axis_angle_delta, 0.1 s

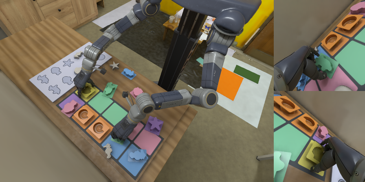R 606 -246 27, 0 0 -100, 100 1 0, 60, tips 15 -4 124, 15 98 125, 6 43 74, -10 40 64, -22 39 59. L 662 86 47, 0 0 -100, -98 22 0, 46, tips 15 -5 124, 15 -89 125, 6 -43 75, -10 -40 66, -21 -39 59. Base. Camera 812 249 783, -45 -30 -84, -63 78 6

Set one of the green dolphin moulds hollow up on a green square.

right gripper: 6.0; thumb: 0.0 0.0 0.0; index: 0.0 0.1 0.0; middle: 0.0 0.0 0.0; ring: 0.0 0.0 0.1; little: 0.0 0.0 0.0
left position: 0.0 0.0 -1.2; rotation: -0.02 -0.98 -0.21 0.1; gripper: 4.2; thumb: 0.0 -0.4 0.0; index: 0.0 0.4 0.0; middle: 0.0 0.0 0.0; ring: 0.0 0.0 0.1; little: -0.1 0.0 0.0
